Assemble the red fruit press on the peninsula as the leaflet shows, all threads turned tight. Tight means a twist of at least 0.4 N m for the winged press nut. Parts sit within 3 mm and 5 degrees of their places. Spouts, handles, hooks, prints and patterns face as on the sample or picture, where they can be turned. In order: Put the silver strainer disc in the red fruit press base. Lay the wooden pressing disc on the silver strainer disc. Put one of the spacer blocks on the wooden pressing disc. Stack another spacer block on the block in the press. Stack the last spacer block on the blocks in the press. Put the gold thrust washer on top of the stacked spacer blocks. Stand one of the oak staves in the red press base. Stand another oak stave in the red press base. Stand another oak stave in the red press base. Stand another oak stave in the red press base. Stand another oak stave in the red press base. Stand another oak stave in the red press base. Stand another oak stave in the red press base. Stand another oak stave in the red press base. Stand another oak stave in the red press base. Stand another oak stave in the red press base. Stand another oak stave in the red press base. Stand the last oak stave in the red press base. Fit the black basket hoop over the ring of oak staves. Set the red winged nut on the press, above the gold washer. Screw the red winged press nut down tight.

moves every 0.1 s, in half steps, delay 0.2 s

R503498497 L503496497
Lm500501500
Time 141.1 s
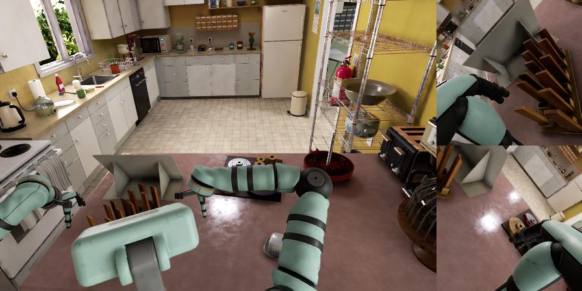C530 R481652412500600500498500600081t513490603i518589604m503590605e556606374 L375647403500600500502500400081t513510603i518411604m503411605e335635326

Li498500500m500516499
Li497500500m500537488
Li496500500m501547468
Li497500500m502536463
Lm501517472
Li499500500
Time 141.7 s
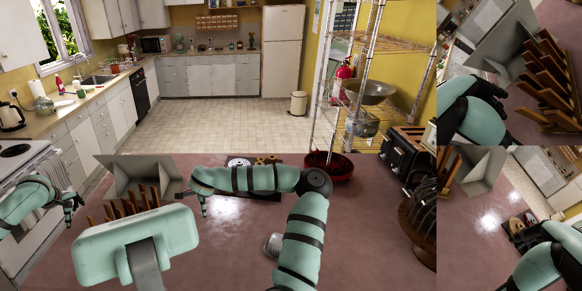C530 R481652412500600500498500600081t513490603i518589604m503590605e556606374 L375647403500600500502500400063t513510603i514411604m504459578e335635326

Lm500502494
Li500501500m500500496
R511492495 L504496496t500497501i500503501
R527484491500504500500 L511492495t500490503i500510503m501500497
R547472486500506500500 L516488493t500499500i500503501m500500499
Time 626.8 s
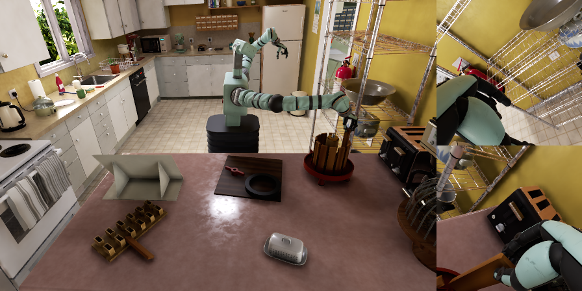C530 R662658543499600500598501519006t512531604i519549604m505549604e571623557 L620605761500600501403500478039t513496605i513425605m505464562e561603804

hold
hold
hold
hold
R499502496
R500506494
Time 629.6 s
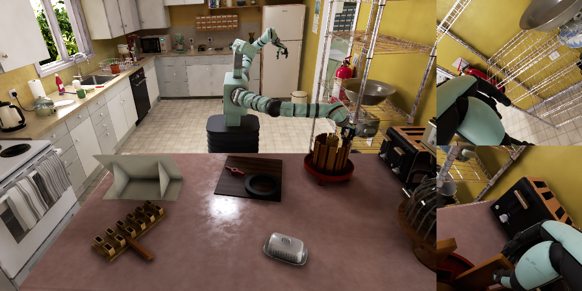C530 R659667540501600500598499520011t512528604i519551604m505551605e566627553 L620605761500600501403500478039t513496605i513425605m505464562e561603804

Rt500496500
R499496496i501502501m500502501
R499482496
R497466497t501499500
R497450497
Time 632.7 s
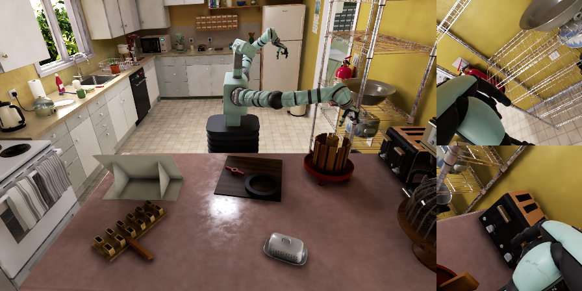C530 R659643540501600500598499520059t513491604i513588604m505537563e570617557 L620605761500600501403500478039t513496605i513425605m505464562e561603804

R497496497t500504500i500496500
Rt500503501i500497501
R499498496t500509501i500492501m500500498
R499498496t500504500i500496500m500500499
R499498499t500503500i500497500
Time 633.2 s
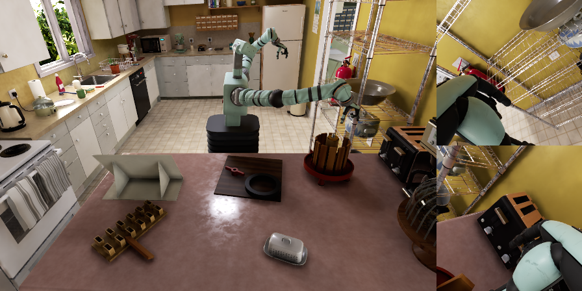C530 R659641540501600500598499520051t513496605i513582606m505537563e571616558 L620605761500600501403500478039t513496605i513425605m505464562e561603804

Rt500497499i500503499m500500501
R497500497t500502499i500497499
R499498496i500497499
R499498496t500504500i500495500
R497498497t500505500i500495500
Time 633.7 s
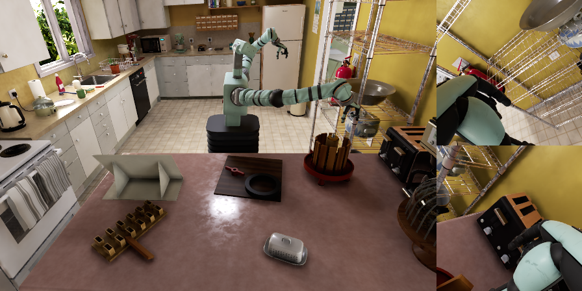C530 R659639540501600500598499520043t513501605i513576605m505537562e571616558 L620605761500600501403500478039t513496605i513425605m505464562e561603804

R497498497t500505500i500494500
R497498497i500495500
R499498499t500504500i500494500
R500496497t500504500
R499496496t500504500
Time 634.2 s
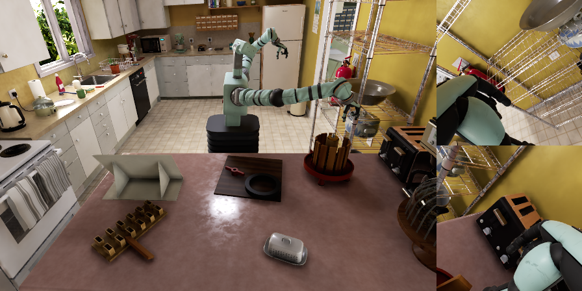C530 R659638540501600500598499520033t513507604i513569605m505537562e571615558 L620605761500600501403500478039t513496605i513425605m505464562e561603804

Rt500504500
Rt500504500i500496500
Rt500509499i501490499m500500498
Rt500501500i500499500m500499500
Ri499504500m500500501
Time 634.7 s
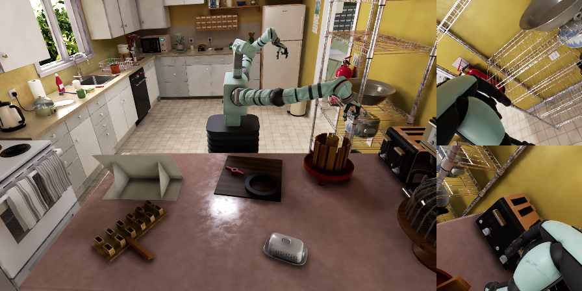C530 R659637540501600500598499520025t513513604i513563605m505537562e572615559 L620605761500600501403500478039t513496605i513425605m505464562e561603804

Rm500500501 B498500500
B494500500
Ri500501500 B488500500
B483500499
B479500499
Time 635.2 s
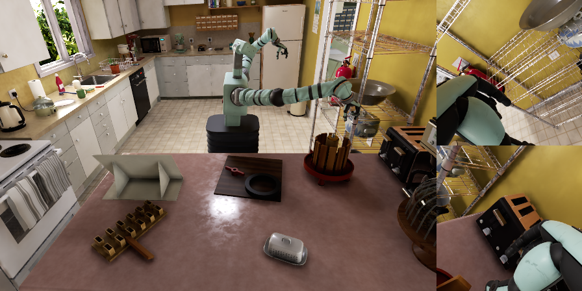C530 R658638540501600500598499520025t513513604i512565605m505537562e569615559 L619605761500600501403500478039t513496605i513425605m505464562e558603804

B475499499
B471499499
B467500499
B463500499
B458499499
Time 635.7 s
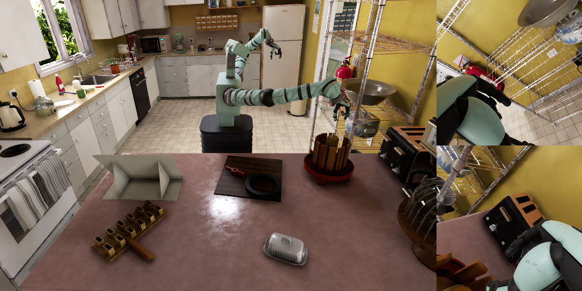C530 R643637540501600500598499519025t513513604i513565605m505537562e554615560 L605605762500600501402500478039t513496605i513425605m505464562e543603805

B454499499
B451500499
B447500499
B444500499
R497502500 B441500498
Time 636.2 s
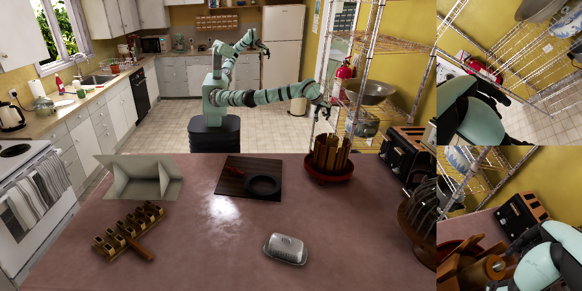C530 R618637541501600500598499519025t513513604i513565605m505537562e527615562 L580605763500600501402500478039t513496605i513425605m505464562e517603807

B439500498
B436499499
B434499499
B432500498
L496500498 B430500498
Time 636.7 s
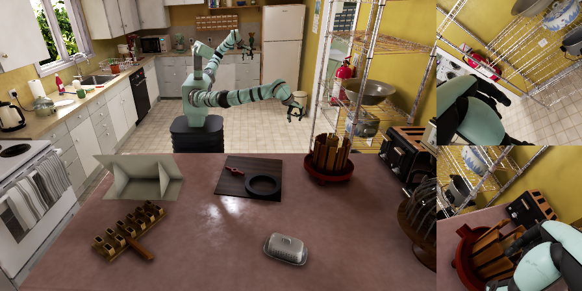C530 R583637544501600500598499519025t513513604i513565605m505537562e492615564 L547605765500600501402500479039t513496605i513425605m505464562e483603809

B429500499
B428500499
B427500498
B426500498
B426499499
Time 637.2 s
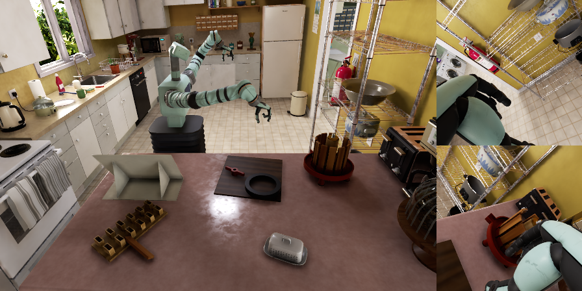C530 R543637546501600500598499518025t513513604i513565605m505537562e452615567 L508605768500600500402500479039t513496605i513425605m505464562e444603812

B426499499
B427500498
B428500498
B429500499
B430500499
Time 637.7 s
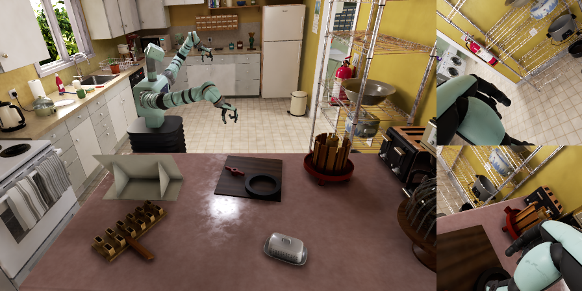C530 R501637548501600500598499517025t513513604i513565605m505537562e411615571 L467605771500600501402500480039t513496605i513425605m505464562e405603816

B431500498
B433500498
B435500498
B438501499
B441501499
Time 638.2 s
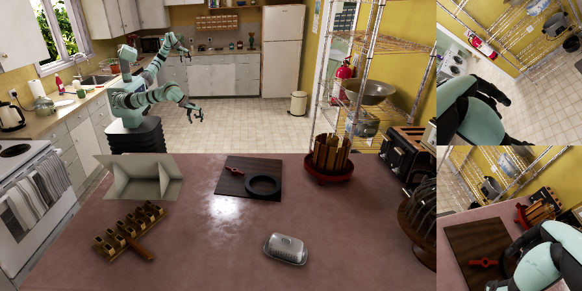C530 R458637551502600500599498517025t513513604i513565605m505537562e377615577 L425603773501600501402501480039t513496605i513425605m505464562e371603818

R518496496 B444501499
R507492490500502497500 B447500499
R503496486 B450500498
B453499498
B457499499
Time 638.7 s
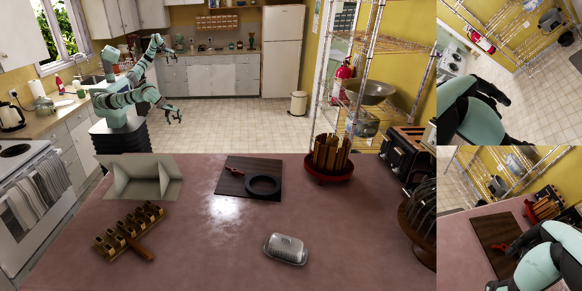C530 R430637556502600499599498516025t513513604i513565605m505537562e347615580 L398605778500600500402500481039t513496605i513425605m505464562e341603821

B461499500
R519502491 B465500499
B470500499
B475500499
B479501500
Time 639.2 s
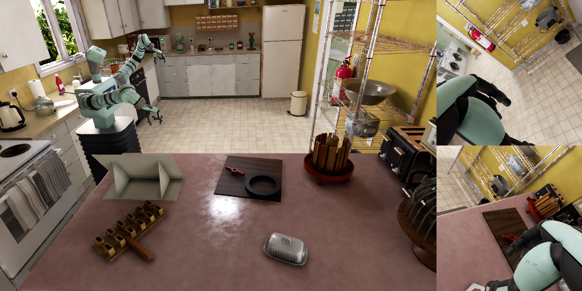C530 R408638557502600500599498515025t513513604i513565605m505537562e325615582 L377605779500600500402500481039t513496605i513425605m505464562e320603823

B483501501
R493496493 B488500501
R490492510 B492500500
R493492518499498501500
B499498500
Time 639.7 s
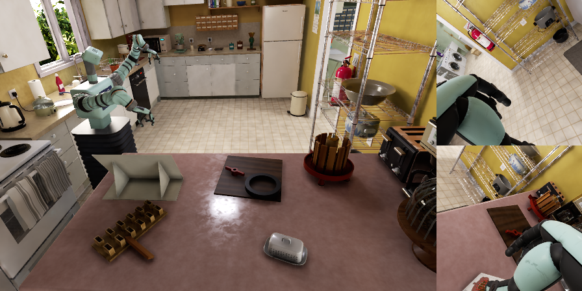C530 R399639554502600500599498515025t513513604i513565605m505537562e312614580 L367605777500600501402500481039t513496605i513425605m505464562e309603825

R503496509 B500493500
B500486500
B500480500
B501473501
R492500491 B501468501
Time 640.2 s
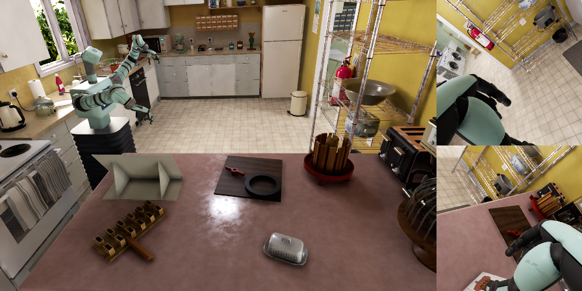C530 R398638554501600499599499516025t513513604i513565605m505537562e311614574 L367606777500600500402500481039t513496605i513425605m505464562e308603819

B501463501
B501458500
B501453500
B501448501
B501444501
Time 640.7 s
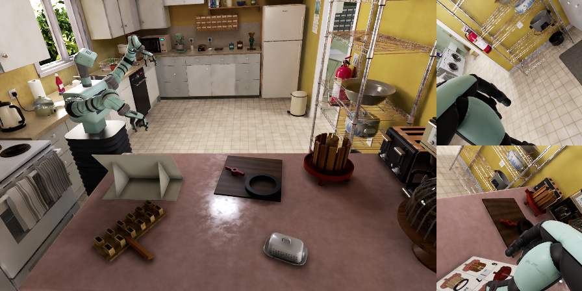C530 R396638533501600499599499516025t513513604i513565605m505537562e309614553 L365605756500600500402500481039t513496605i513425605m505464562e306603798

B501441501
B501437501
B502434501
B502432501
B502431501
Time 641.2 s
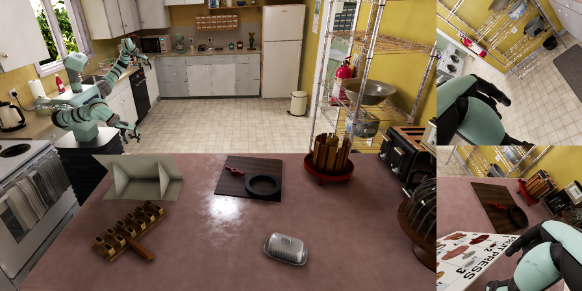C530 R393638501501600500599499516025t513513604i513565605m505537562e306614519 L361605723500600501402500481039t513496605i513425605m505464562e302603765

B502429501
B501428501
B501428501
B502429501
B502429501
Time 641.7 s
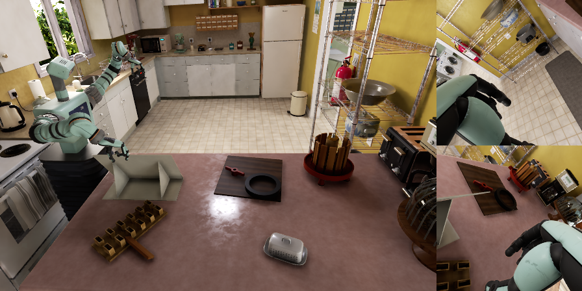C530 R391638462501600500599499517025t513513604i513565605m505537562e304614480 L358605684500600501402500480039t513496605i513425605m505464562e298603726

B501430501
B501432501
B502434501
B502437501
B501441501
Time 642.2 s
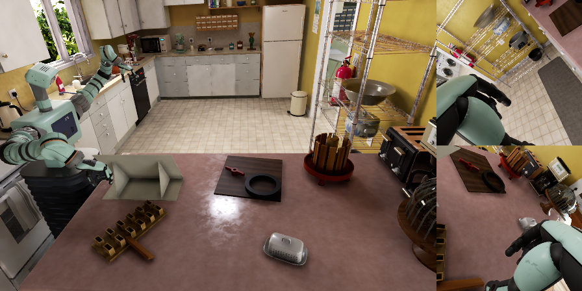C530 R388638423501600500598499517025t513513604i513565605m505537562e301614442 L355605646500600501402500480039t513496605i513425605m505464562e295603687

B501444501
B501448501
B501453501
B501458501
B501463500
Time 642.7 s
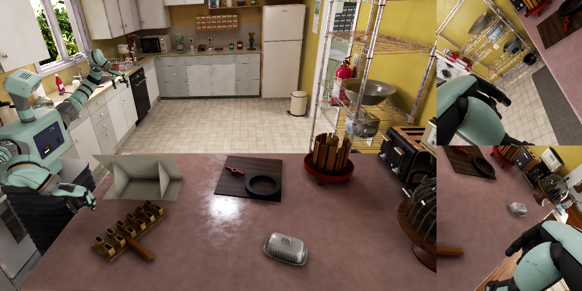C530 R387638392501600500598499518025t513513604i513565605m505537562e299614412 L352605614500600501402500480039t513496605i513425605m505464562e292603658

B501468500
B501473500
B501479501
B500486501
B500492500
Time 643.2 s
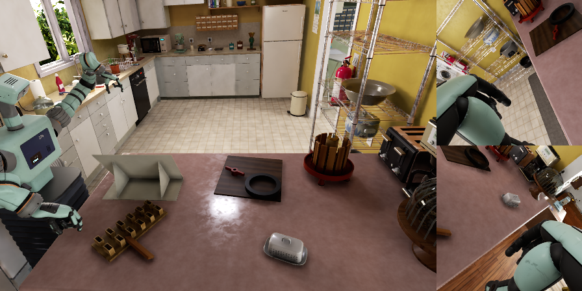C530 R386638374501600500598499518025t513513604i513565605m505537562e299614395 L351605596500600501402500479039t513496605i513425605m505464562e291603641

hold
hold
hold
hold
hold
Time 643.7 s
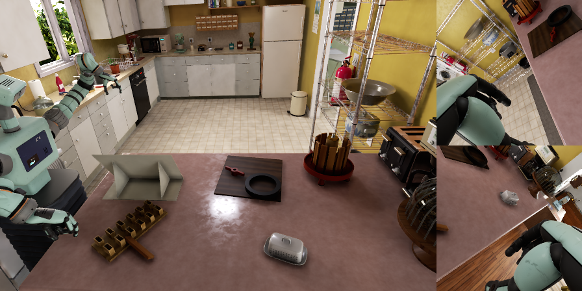C530 R386638372501600500598499518025t513513604i513565605m505537562e298614393 L350605594500600501402500479039t513496605i513425605m505464562e291603639

hold
hold
hold
hold
R501512516494494503500
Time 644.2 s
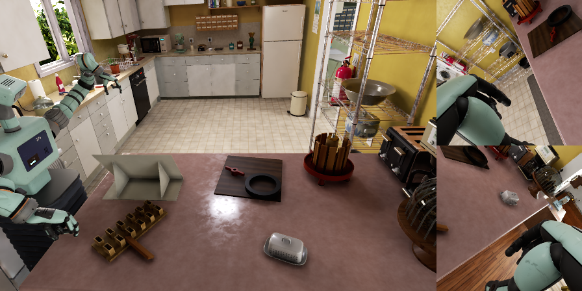C530 R386638372501600500598499518025t513513604i513565605m505537562e298614393 L350605594500600501402500479039t513496605i513425605m505464562e291603639

R506530527490486504500
R512546538484480507500
R516558548481476509500
R516564554481474509500
R516566554479472509500
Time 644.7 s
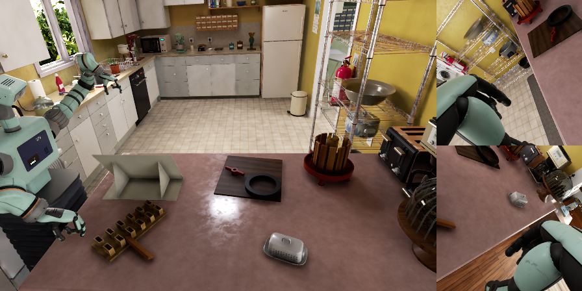C530 R388647378498599490596505529025t513513604i513565605m505537562e299618393 L350605594500600501402500479039t513496605i513425605m505464562e291603639

R514564556479472509500
R514564556479474507500
R516566554479474507500
R514566553479474507500e524518516
R514566553479472504500
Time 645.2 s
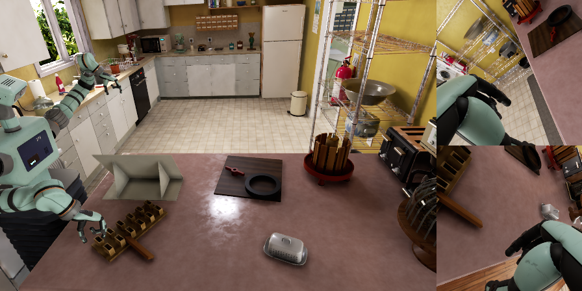C530 R392666392495595469584521550025t513513604i513565605m505537562e305624395 L350605594500600501402500479039t513496605i513425605m505464562e291603639

R513564554477472502500
R514562556477474502500
R516562557477474502500
R516558560477472502500
R516552563477472499500
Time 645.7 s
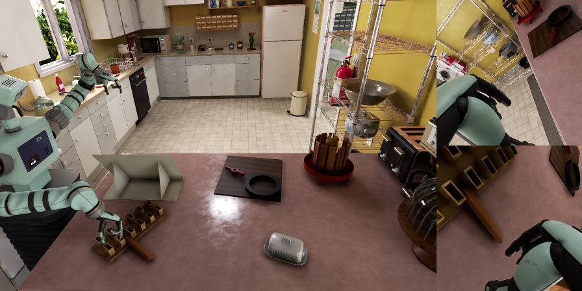C530 R397684407502586449568536563025t513513604i513565605m505537562e312630401 L350605594500600501402500479039t513496605i513425605m505464562e291604639

R517546567477474499500
R518540568479474498500
R516530557482478498500
R510520543487484498500
R505508523493492498500
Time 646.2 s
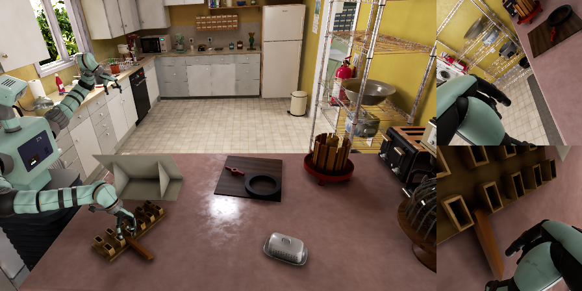C530 R403698424518573434551551569025t513513604i513565605m505537562e320637410 L350605594500600501402500479039t513496605i513425605m505464562e291604639

hold
R496498498
R496498498
R499500499
R503512494501502504500
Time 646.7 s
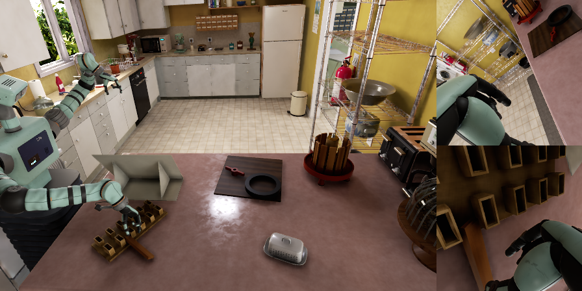C530 R404700429521570431548554569025t513513604i513565605m505537562e322638412 L350605594500600501402500479039t513496605i513425605m505464562e291604639

R510526490501504507500
R514534486503506509500
R514536486503506509500
R505530487500504506500
R495524489500502503500t499501500i500499500
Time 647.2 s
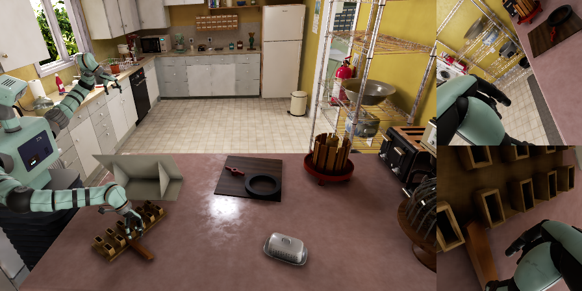C530 R407707426515572432547555569025t513513604i513565605m505537562e325643419 L350605594500600501402500479039t513496605i513425605m505464562e291604639

R489518488
R489512488
R493506493
hold
hold
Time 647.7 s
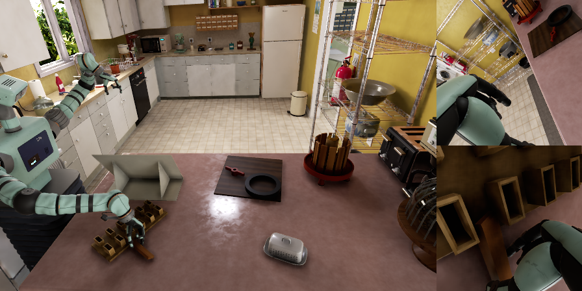C530 R406713423512572432547556568024t512514604i513565605m505537562e325646419 L350605594500600501402500479039t513496605i513425605m505464562e291604639

hold
Ri500501500
R496496501
R494494503
R496494501
